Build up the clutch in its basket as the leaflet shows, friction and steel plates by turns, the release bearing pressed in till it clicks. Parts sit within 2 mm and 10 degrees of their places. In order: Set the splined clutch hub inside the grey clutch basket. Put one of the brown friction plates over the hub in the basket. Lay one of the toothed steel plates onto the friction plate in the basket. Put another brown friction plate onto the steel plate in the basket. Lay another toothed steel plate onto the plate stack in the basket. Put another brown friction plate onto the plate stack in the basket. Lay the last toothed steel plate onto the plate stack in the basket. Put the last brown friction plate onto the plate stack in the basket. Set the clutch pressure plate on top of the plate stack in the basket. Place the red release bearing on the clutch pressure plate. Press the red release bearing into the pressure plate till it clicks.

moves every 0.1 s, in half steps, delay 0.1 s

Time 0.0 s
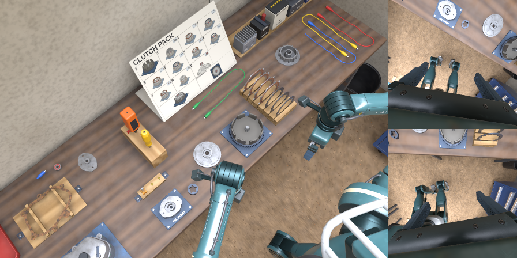C565 R582756360501600500553500585110e656713365 L514764318499600500552501585110e496719246

hold
R500494500 L500494500
R500480500e500482500 L500480500e500482500
R500464500e500464500 L500464500e500464500
R500452500e500452500 L500452500e500454500
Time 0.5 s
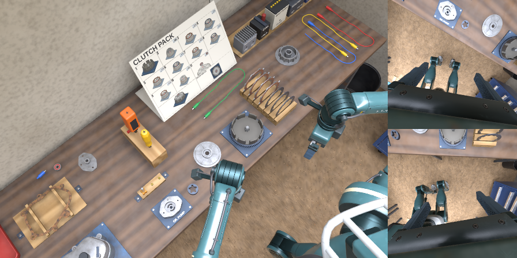C565 R582753360501600500553500585110e656712364 L513761318499600500552501585110e497718246

R500452500e498454499 L500452500e500454500
R500458500e500456500 L500458500e500456500
R500472500e500466503 L500472500e498464499
R500488500 L500488500
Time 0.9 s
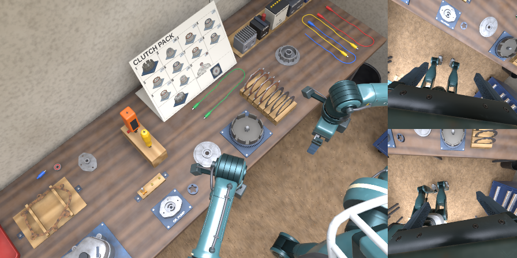C565 R582743360501600500553500585110e656702364 L514752318499600500552501585110e497708246

hold
hold
hold
hold
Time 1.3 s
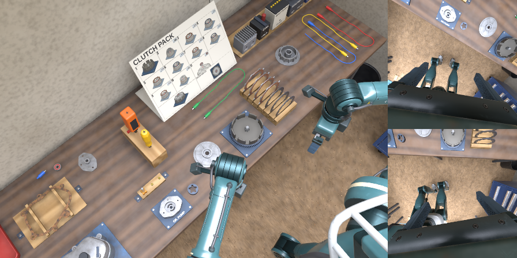C565 R582743360501600500553500585110e656700365 L513751318499600500552501585110e496706246

hold
B501497499
B502493497
B504489494
B506485492
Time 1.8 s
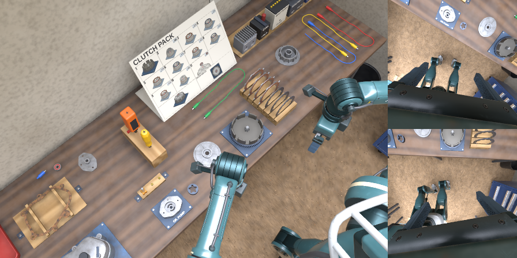C565 R582742361501600500553500585110e657700366 L514751319499600500553501585110e497706248

B507481491
B508478489
B510474487
B511471486
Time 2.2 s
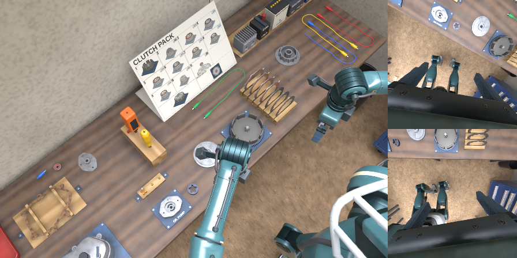C565 R587742369501600500555500583110e661700372 L517751329499600500555501584110e498706258

B512468485
B512466483
B513464482
B514462481
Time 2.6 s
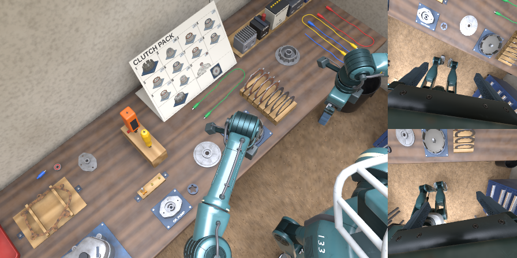C565 R595742383501600500559500581110e669700383 L523751347499600500558501581110e501706276

B514461481
B514460481
B514460481
B515460480
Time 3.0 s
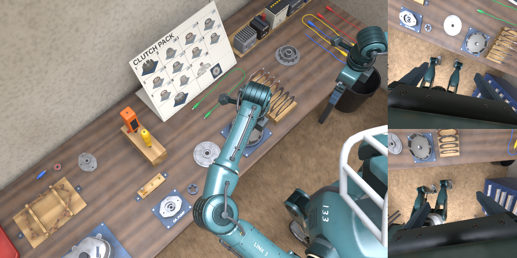C565 R606743400501600500564500577110e680700395 L532751368499600500563501578110e506706298

B515461480
B514462481
B513463482
B512465483
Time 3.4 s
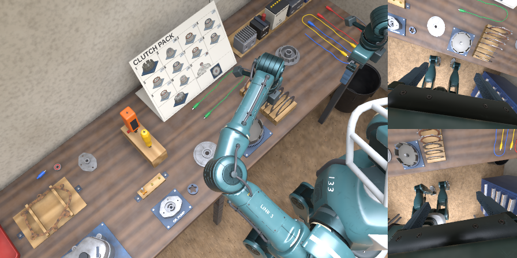C565 R617743417501600500568500573110e691700408 L542751388499600500567501574110e512706321

B512467484
B511470485
B510473487
B509476488
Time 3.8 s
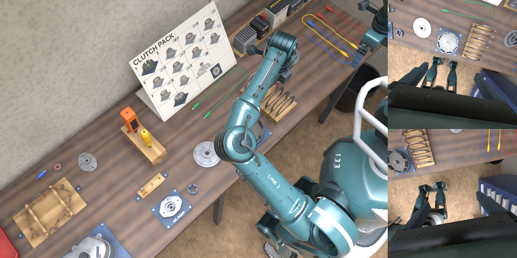C565 R628743430501600500571500570110e701700418 L552751405499600500571501571110e519706339

B508479490
B506484492
B504488494
B503492496
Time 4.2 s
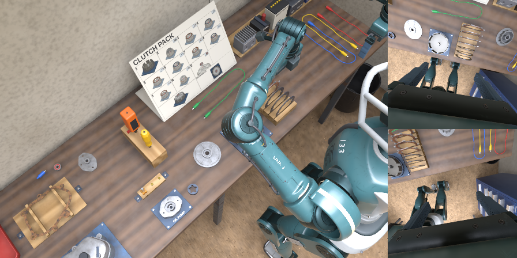C565 R636743439501600499573500568110e708700424 L559751416499600500573501569110e523706351

hold
L500500500
hold
hold
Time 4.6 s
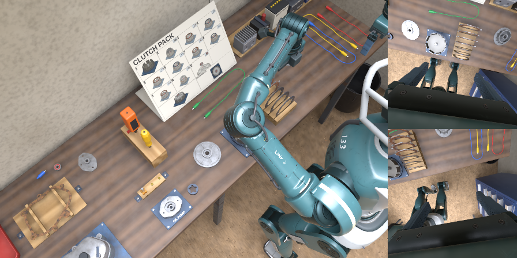C565 R637743441501600500574500567110e710700425 L560751418499600500573501568110e524706353

hold
hold
hold
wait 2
R494502498498502503500
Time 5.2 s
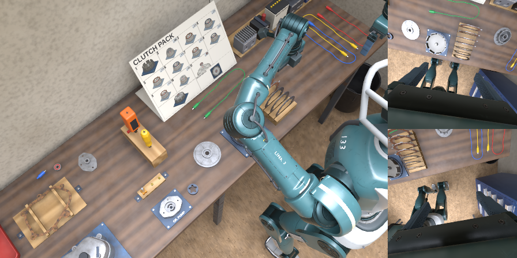C565 R637742440501600500574500567110e710700425 L560751418499600500573501568110e524706353

R488502496493504510500
R480504493489508514500e506510502
R472504491484512521500e507510500
R461502488481516526500e508514503
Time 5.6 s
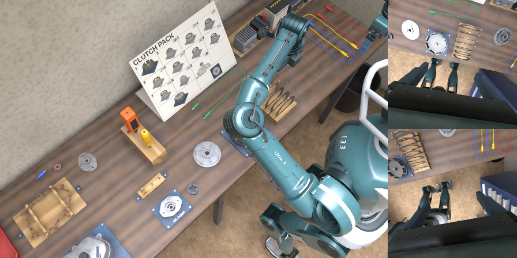C565 R635743440495600495576507565110e710702426 L560751418499600500573501568110e524706353

R454496488474518531500e511522508
R447492488471522536500e511526508
R440484490464528541500e513530510
R435474494460532543500e513532510
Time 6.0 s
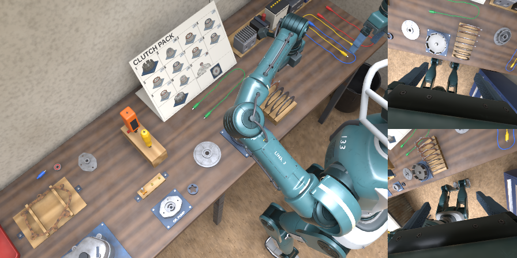C565 R626743437472594481579534551110e712705427 L560751418499600500573501568110e524706353

R432462501454536545500e513536512
R432452511447540548500e513540512
R432440527440544550500e512544514
R435432544436548549500e511546516
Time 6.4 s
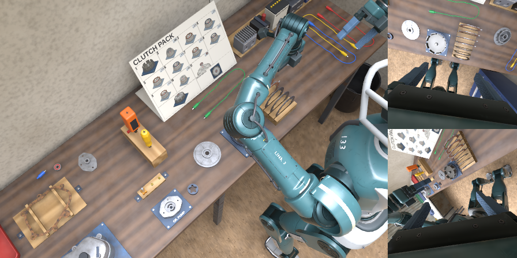C565 R611736437438570466571569513110e715712429 L560751418499600500573501568110e524706353

R442428564428552549500e508548516
R452430587420554547500e507554518
R465438609414556545500e501552518
R477454630409556542500e497552520
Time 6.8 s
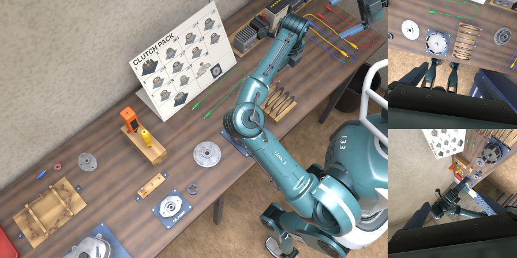C565 R599722450408525471537579452110e716722433 L560751418499600500573501568110e524706353

R488478649403558540500
R500508663398558536500
R511544666393556532500
R516582662390556527500
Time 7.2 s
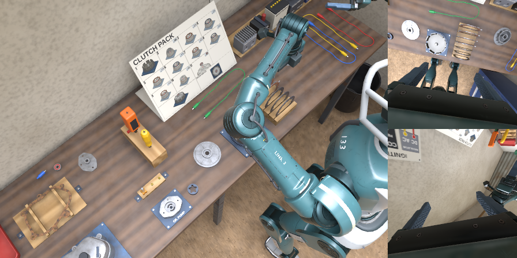C565 R597717480401489509488531406110e715733437 L560751418499600500573501568110e524706353

R517622648389554521500
R518658626386552515500
R516686595387552510500e475550524
R516704559389550501500
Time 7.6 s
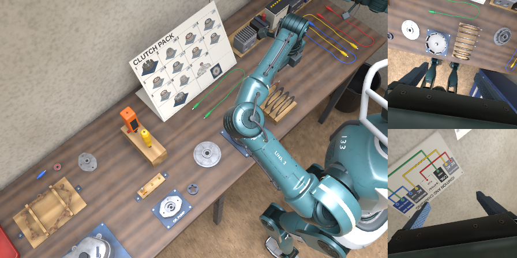C565 R601741510415500553453453425110e711744441 L560751418499600500573501568110e524706353

R531704526396548492500
R558694496408548479500
R575672476419546472500e494502505
R547642480427540478500e471516518
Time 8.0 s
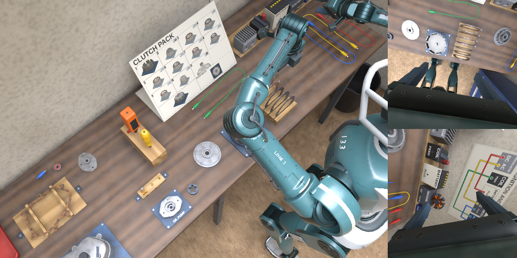C565 R608782517440549563435424496110e706751445 L560751418499600500573501568110e524706353

R499610492438534486500e441532536
R460588487444526488500e420540543
R447564478450520487500e409528544
R446546469455516484500e411514538
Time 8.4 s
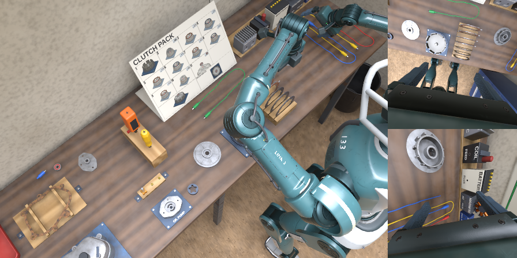C565 R611808513462581545431443545110e696756451 L560751418499600500573501568110e524706353

R448530466460512483500e412502534
R449516464464510481500e417494528
R454502465470508480500e416486525
R458490466476506479500e427480518
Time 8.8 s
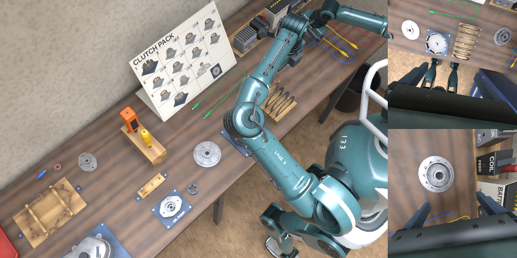C565 R600815506477595521432469566110e678758458 L560751418499600500573501568110e524706353

R464482471480504483500e435478514
R472480474485502484500e443480510
R477478478486502485500e447478508
R480478483490502487500e456476505
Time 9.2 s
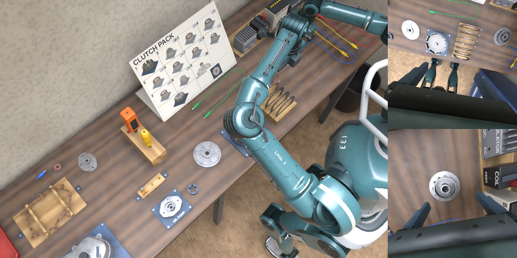C565 R593812500490599507431488572110e664754461 L560751418499600500573501568110e524706353

R485480486493502490500e465478504
R488484489494502491500
R493488492
R496492495497500498500
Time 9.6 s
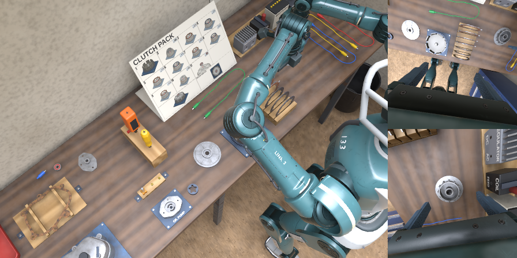C565 R590807497499600501432499573110e656749461 L560751418499600500573501568110e524706353

hold
R500500500500500500500
hold
hold
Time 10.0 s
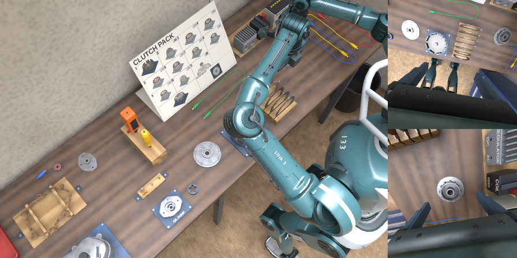C565 R589806496500600500432500574110e655749461 L560751418499600500573501568110e524706353

R507526500500500500460
R516550502500500500460
R520562503500500500460
R519556502500500500460
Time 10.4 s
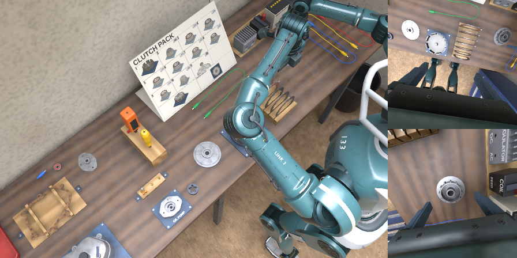C565 R591811496500600500432500574098e657751461 L560751418499600500573501568110e524706353

R510536500500500500460
R504514501500500500460
R500500500500500500466
hold
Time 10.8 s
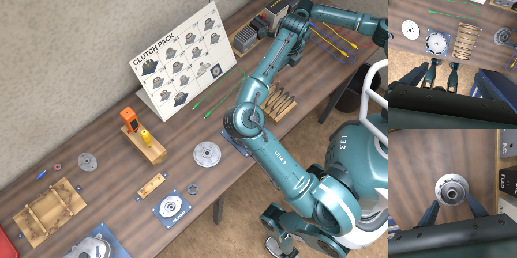C565 R593819496500600500432500573062e658754461 L560751418499600500573501568110e524706353

hold
R500500500
R500506500
R500518500
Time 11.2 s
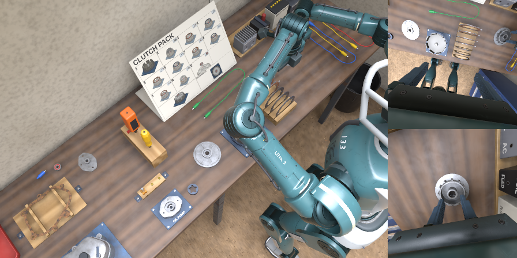C565 R593819496500600500432500573037e658754461 L560751418499600500573501568110e524706353

R500530500
R498538499502500501500
R498540499
R500536500e493508500
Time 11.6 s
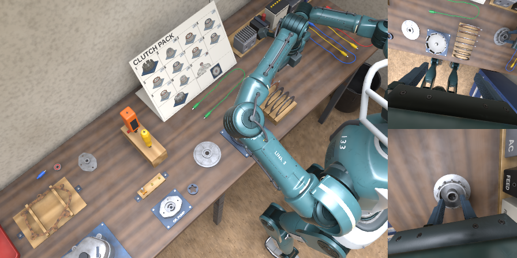C565 R593825496500600500432500574037e658757460 L560751418499600500573501568110e524706353

R500528500
R499518502
R500510500
R500504500
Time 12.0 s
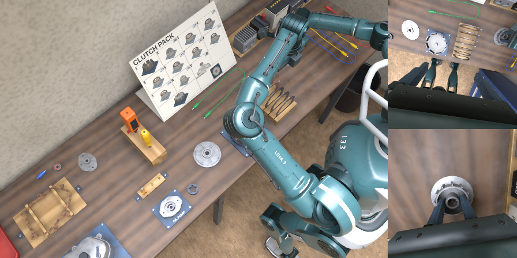C565 R593831496500600500432499573037e657758460 L560751418499600500573501568110e524706353

hold
R500500500500500500463
hold
hold
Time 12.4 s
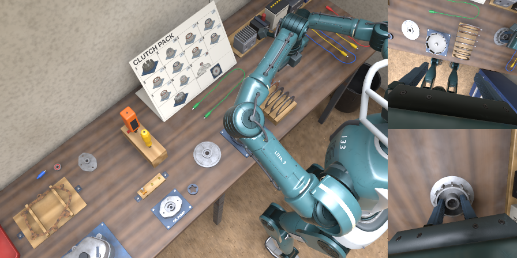C565 R593831496500600500432499573033e657759460 L560751418499600500573501568110e524706353

hold
R500496500
R500478500
R500458500
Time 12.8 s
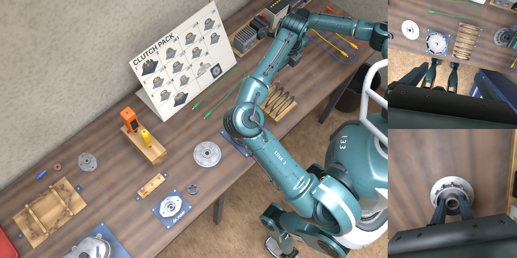C565 R593831496500600500432500573029e657759460 L560751418499600500573501568110e524706353

R500446500
R501448498
R500466500
hold
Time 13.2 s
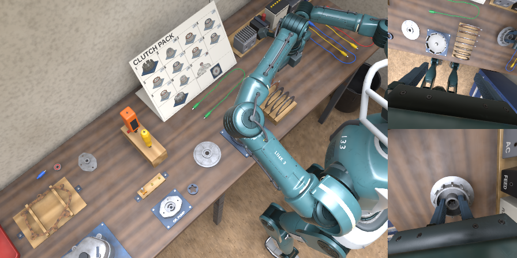C565 R593821496500600501432499573029e659755461 L560751418499600500573501568110e524706353

hold
hold
R490486483 L490510487501498498460
R479472464500498500500 L478522473501496498460
R466454442500496500500 L461536456502494497460
